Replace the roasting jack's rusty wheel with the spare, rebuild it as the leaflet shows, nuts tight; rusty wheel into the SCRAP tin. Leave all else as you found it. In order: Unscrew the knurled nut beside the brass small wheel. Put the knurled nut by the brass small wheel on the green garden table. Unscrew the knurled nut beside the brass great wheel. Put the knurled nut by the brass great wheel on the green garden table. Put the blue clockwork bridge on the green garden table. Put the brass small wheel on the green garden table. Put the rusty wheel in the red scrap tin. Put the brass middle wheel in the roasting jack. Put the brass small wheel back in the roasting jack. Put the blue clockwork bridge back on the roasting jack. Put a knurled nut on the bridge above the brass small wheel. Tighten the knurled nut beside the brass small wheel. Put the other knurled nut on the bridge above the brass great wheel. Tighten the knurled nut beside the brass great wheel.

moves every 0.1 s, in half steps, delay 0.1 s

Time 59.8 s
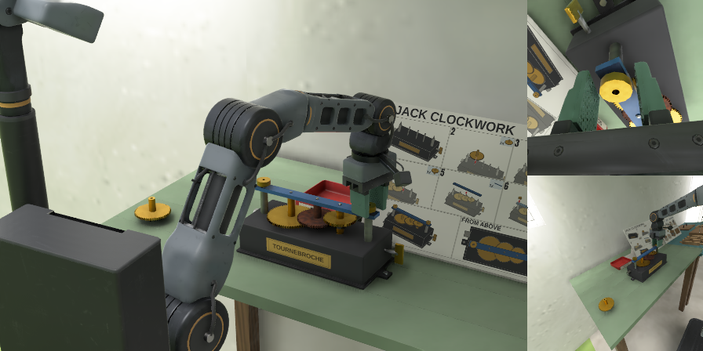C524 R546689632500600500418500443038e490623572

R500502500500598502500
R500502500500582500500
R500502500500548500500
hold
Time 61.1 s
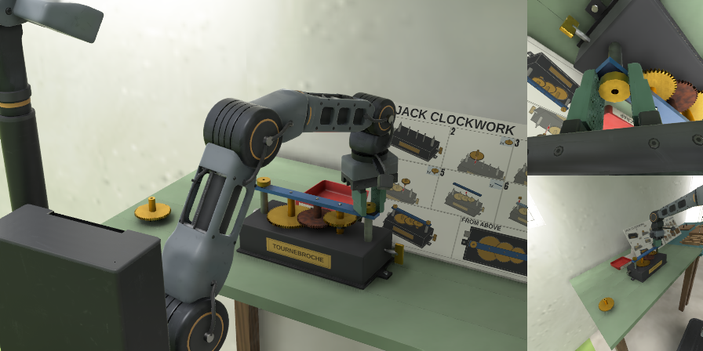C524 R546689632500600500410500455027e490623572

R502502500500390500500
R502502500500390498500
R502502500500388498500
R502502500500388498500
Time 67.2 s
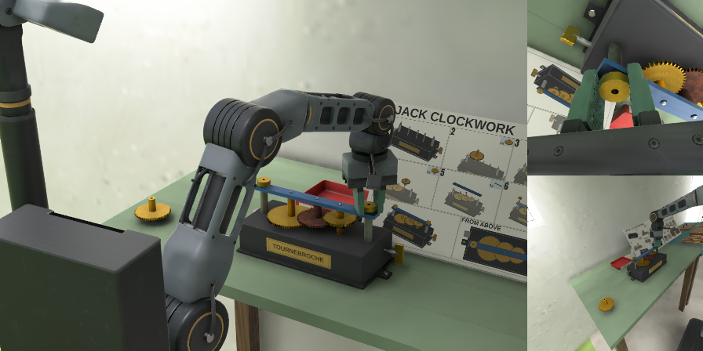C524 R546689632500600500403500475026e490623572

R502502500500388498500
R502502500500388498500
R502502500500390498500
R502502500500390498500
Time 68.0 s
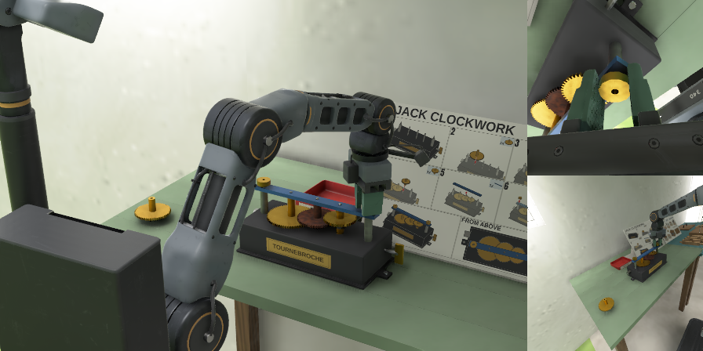C524 R546688632499600500534500406026e490623572

R501502502500388498500
R501502502500388498500
R501502502500390498500
R501502502500390498500
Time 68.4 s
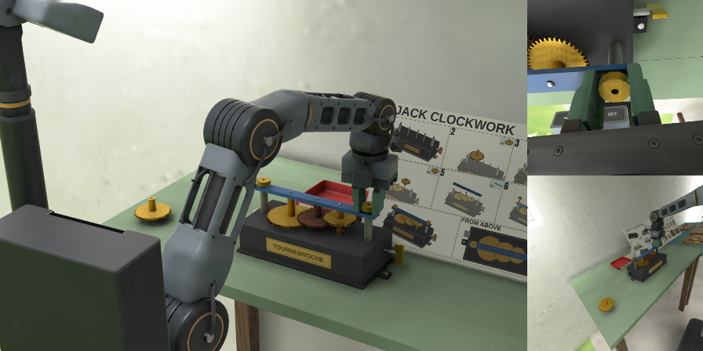C524 R546688632499600500593501463026e490623572

R501502502500390498500
R501502502500390498500
R501502502500388498500
R501502502500388498500
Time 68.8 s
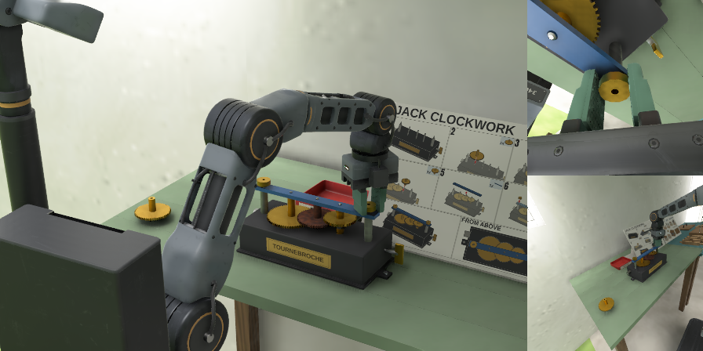C524 R546688632499600499590501543026e490623572

R500502502502390499500
R500502502502390499500
R500502502502390499500
R500502502502390499500
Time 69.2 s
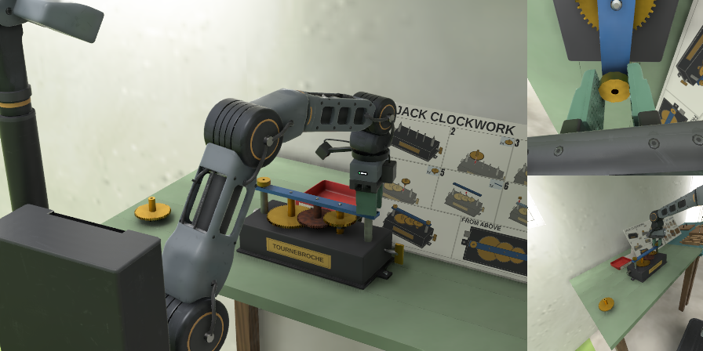C524 R546688632499600499528501596026e490623572

R500502502502388499500
R500502502502396499512
R500502500500430498500
R500502500500468500500
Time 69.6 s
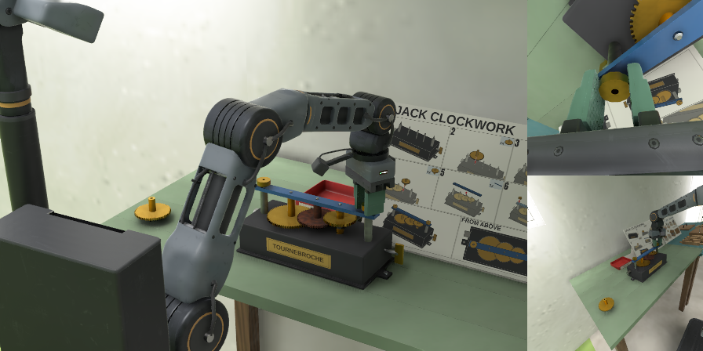C524 R546688632500600500453500588026e490623572

R500502500502506500500
R500502500502538500500
R500500500500572500500
R500502500500598500500
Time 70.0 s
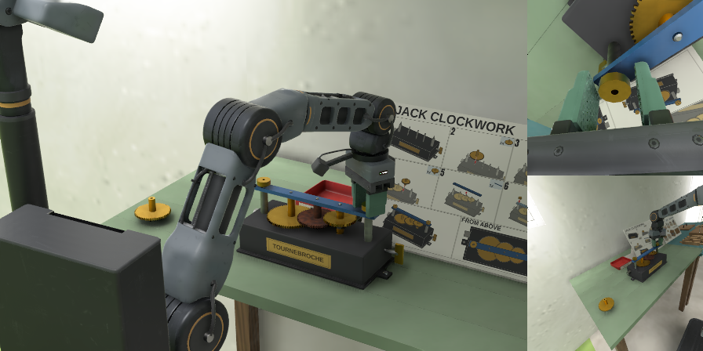C524 R546688632500600500464500593038e490623572

R500502500500608500500
R500502500500610500500
R500502500500610500500
R500502500502612500500
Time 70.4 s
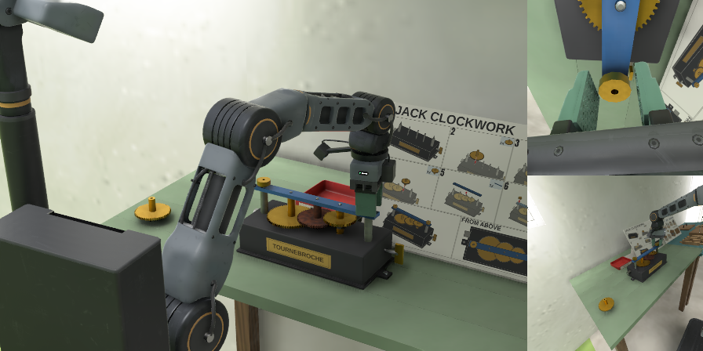C524 R546688632500600500543500590038e489623572

R500502500502612500500
R500502500500610502500
R500502500500610502500
R502502500502610500500
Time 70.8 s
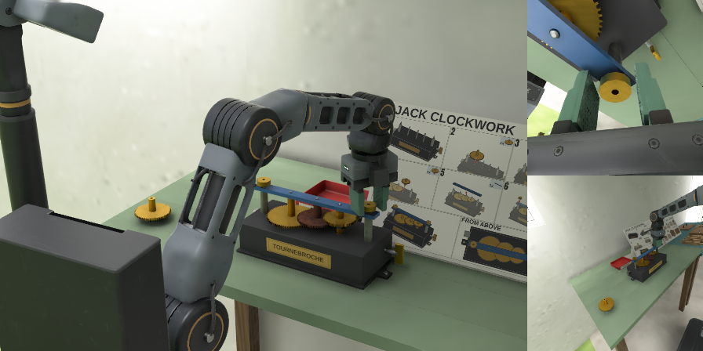C524 R546688632500600500596500528038e489623572

R500502500502610500500
R500502500500610502500
R500502500500610502500
R500502500500610500500
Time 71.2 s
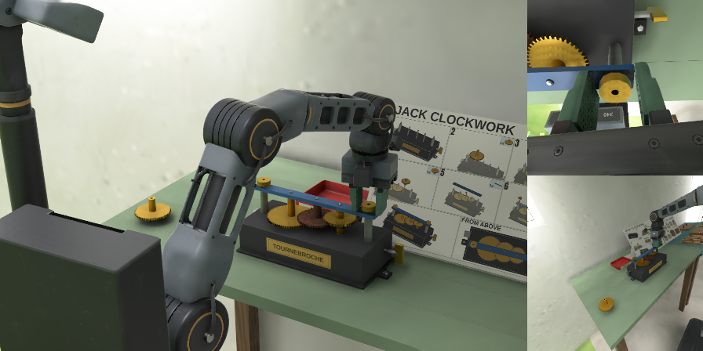C524 R546688632500600500585500448038e490623572

R500502500500610500500
R500502500502610500500
R500502500502612500500
R500500500500612500500
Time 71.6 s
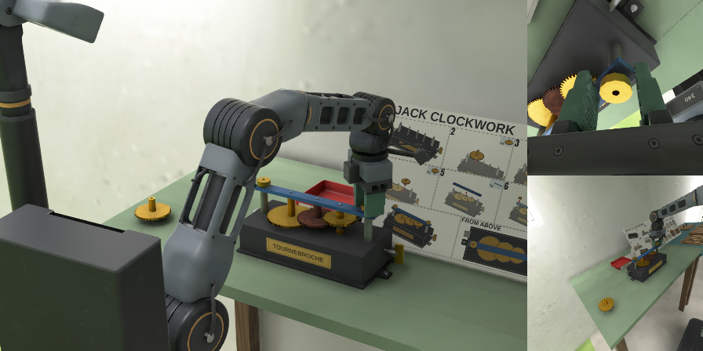C524 R546688632500600500519500402038e490623572

R500502500500610502500
R500502500501610502500
R500502500502610500500
R500502500500610500500
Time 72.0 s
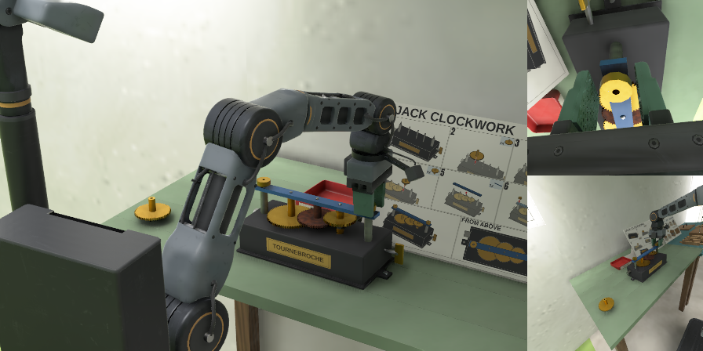C524 R546688632500600500439500420038e490623572

R500502500500610500500
R500502500500608500462
R500502500500598500500
R500502500500582500500
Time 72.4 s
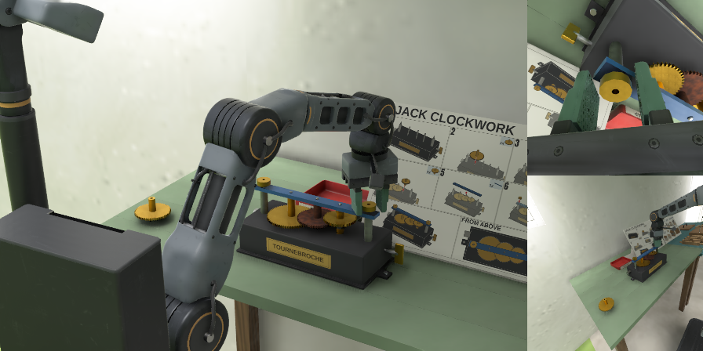C524 R546688632500600500401500490038e490623572

R500502500502548500500
R500502500502516500500
hold
hold
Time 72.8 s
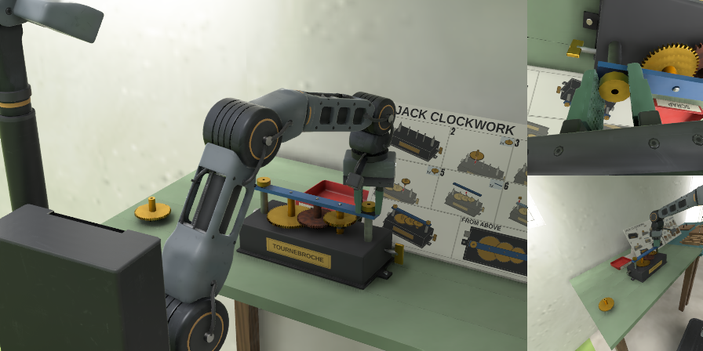C524 R546688632500600500402500520026e489623572

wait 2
R500502500500454500500
R500500500498406500500
R500500500498390500500
R500502500500390498500
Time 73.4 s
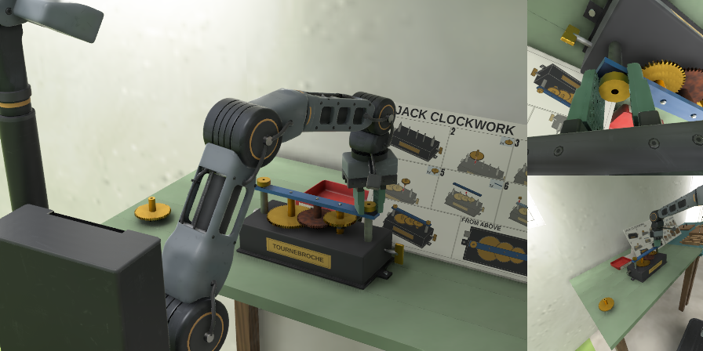C524 R546688632500600500403500475026e490623572

R502502500500390498500
R502500500499390498500
R502500500499390498500
R502500500500390498500
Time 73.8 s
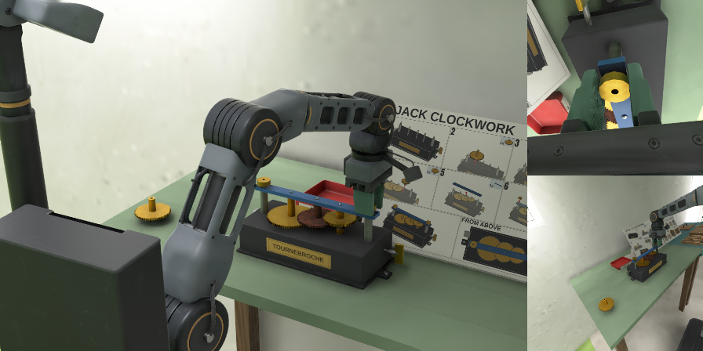C524 R546688632499600500453499412026e490623572

R502500500500388498500
R502502500500388498500
R502500500500390498500
R502500500500390498500
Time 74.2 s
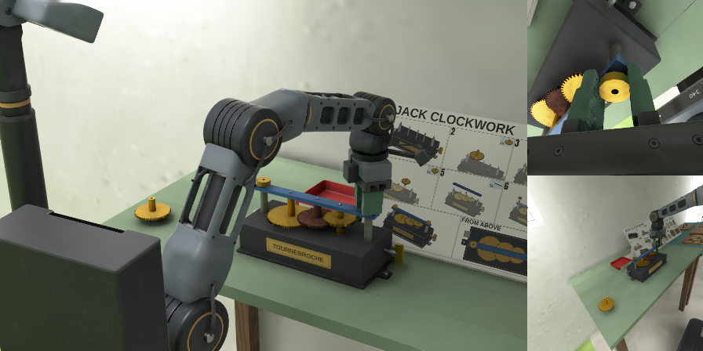C524 R546688632499600500535500406026e490623572

R501500502500390498500
R501500502500390498500
R501500502500388498500
R501502502500388498500
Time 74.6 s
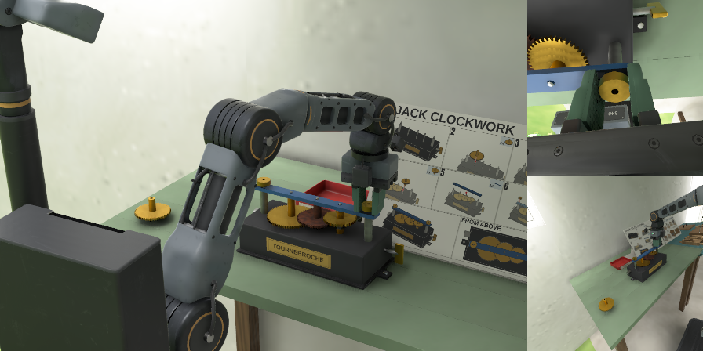C524 R546688632499600499593500462026e490623572

R501500502502390499500
R501500502502390499500
R501500502502390499500
R501500502500390498500
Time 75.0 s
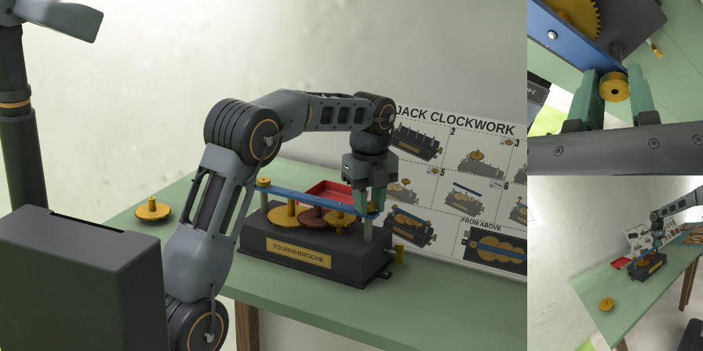C524 R546688632499600499590501544026e490623572

R500500502502390499500
R500500502502388499500
R500500502500388498500
R500500502500390498500
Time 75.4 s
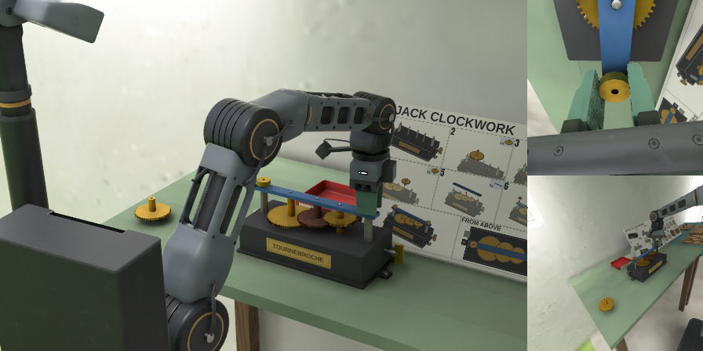C524 R546688632500600499528501596026e490623572

R500500502502390499500
R500500502502396499512
R500500500500428498500
R500502500500468498500
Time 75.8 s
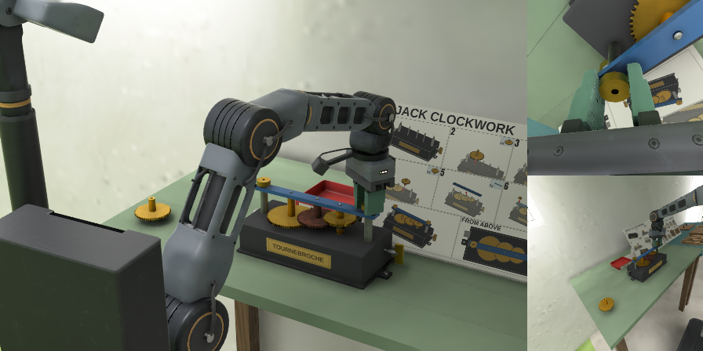C524 R546688632500600499452500588026e490623572

R500502500502508500500
R500502500502538500500
R500502500500568500500
R500502500500590500500
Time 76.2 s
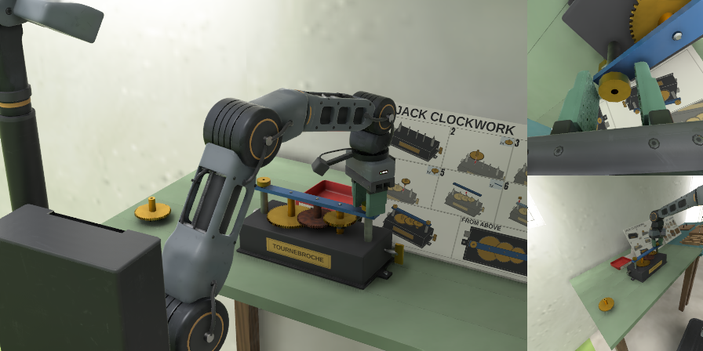C524 R546688632500600500464500593038e490623572

R500502500500600500500
R500502500500602500500
R500502500500602500500
R500502500502602500500
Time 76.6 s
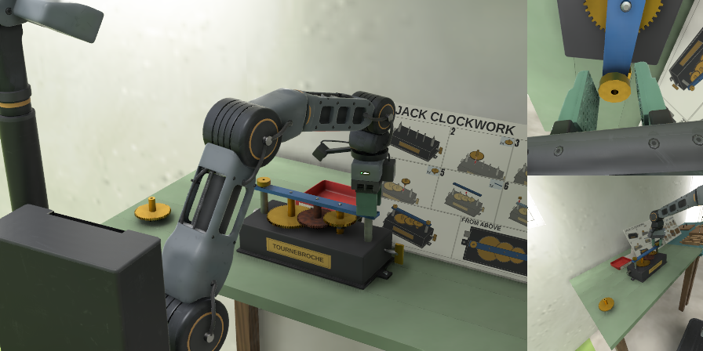C524 R546688632500600500537500593038e489623572

R500502500502602500500
R500502500500602502500
R500502500500600502500
R500502500500600500500
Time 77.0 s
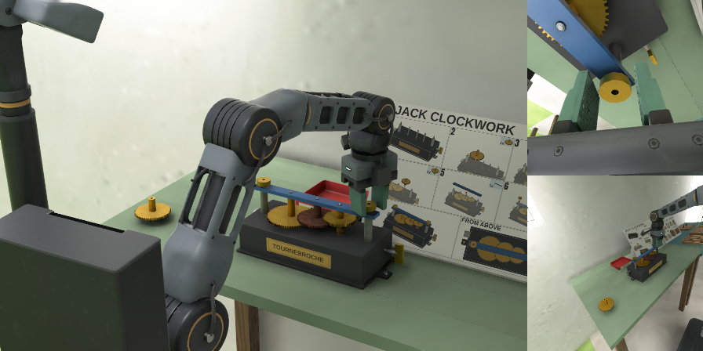C524 R546688632500600500591500541038e489623572

R500500500500602500500
R500502500502602500500
R500502500502602500500
R500502500500602502500
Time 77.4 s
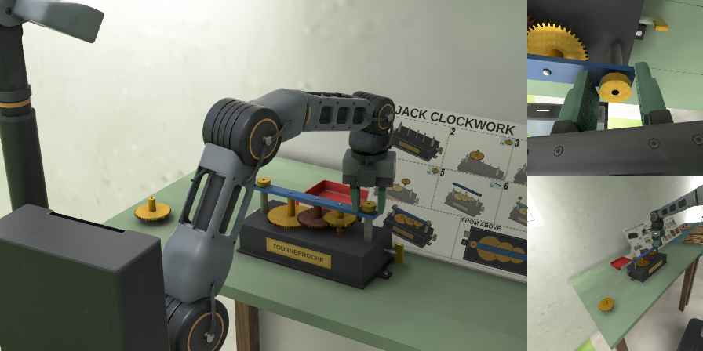C524 R546688632500600500594500466038e489623572

R500502500500602502500
R500502500500602500500
R500502500500600500500
R500502500502600500500
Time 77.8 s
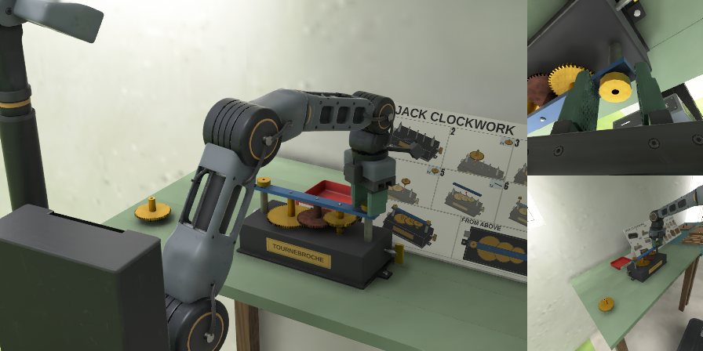C524 R546688632500600500544500410038e489623572

R500502500502602500500
R500500500500602500500
R500502500500602500500
R500502500502600500462
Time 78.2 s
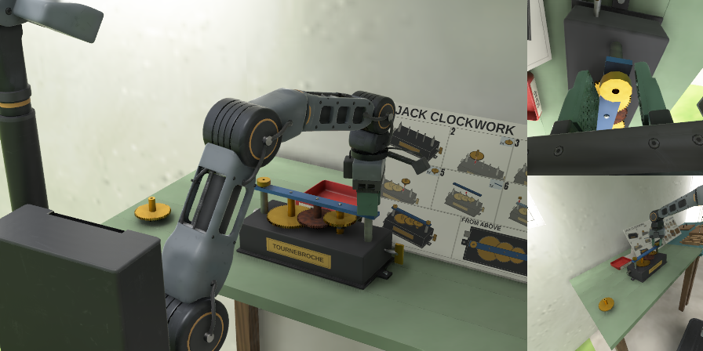C524 R546688632500600500469500405038e489623572

R500502500502592500500
R500502500500578502500
R500502500500548502500
hold
